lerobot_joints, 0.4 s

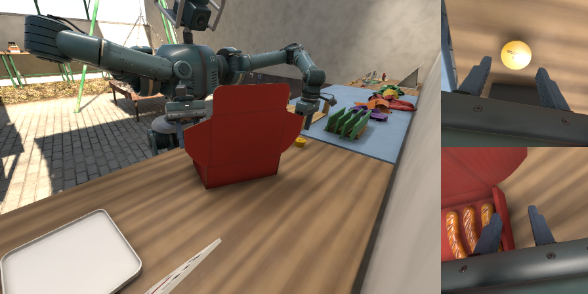R joints 123 52 -119 138 -109 79 -78, 402 -211 129, 48 -14 -87, -28 -96 0, 39. L joints 116 57 -123 104 -79 76 -135, 452 304 78, 1 0 -100, 7 -100 0, 64. Torso joints 329. Base. Camera 874 -466 398, -70 55 -46, 60 80 3
{"right_j1.pos": 122.6, "right_j2.pos": 52.1, "right_j3.pos": -118.9, "right_j4.pos": 137.7, "right_j5.pos": -108.6, "right_j6.pos": 79.1, "right_j7.pos": -77.9, "right_grip.pos": 35, "left_j1.pos": 116.1, "left_j2.pos": 57.3, "left_j3.pos": -123.5, "left_j4.pos": 103.8, "left_j5.pos": -79.1, "left_j6.pos": 76.0, "left_j7.pos": -135.1, "left_grip.pos": 58, "t1.pos": 328.8, "forward.pos": 0.0, "left.pos": 0.0, "turn_left.pos": 0.0}

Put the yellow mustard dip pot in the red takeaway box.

{"right_j1.pos": 122.6, "right_j2.pos": 51.9, "right_j3.pos": -118.9, "right_j4.pos": 137.6, "right_j5.pos": -108.6, "right_j6.pos": 79.3, "right_j7.pos": -77.6, "right_grip.pos": 35, "left_j1.pos": 109.8, "left_j2.pos": 55.7, "left_j3.pos": -124.5, "left_j4.pos": 102.8, "left_j5.pos": -83.0, "left_j6.pos": 70.0, "left_j7.pos": -133.7, "left_grip.pos": 58, "t1.pos": 328.9, "forward.pos": 0.0, "left.pos": -0.1, "turn_left.pos": 0.0}
